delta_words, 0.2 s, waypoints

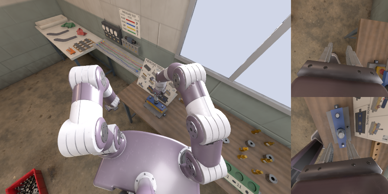R 97 679 443, 0 100 2, 68 -1 73, 42. L -254 710 372, -29 91 30, 72 0 70, 44. Base. Camera 904, 0 84 55, 100 0 0

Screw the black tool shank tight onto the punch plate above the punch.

R right 4 up 22 near 14 tipaway 0 L right 0 cw 1 B500500500
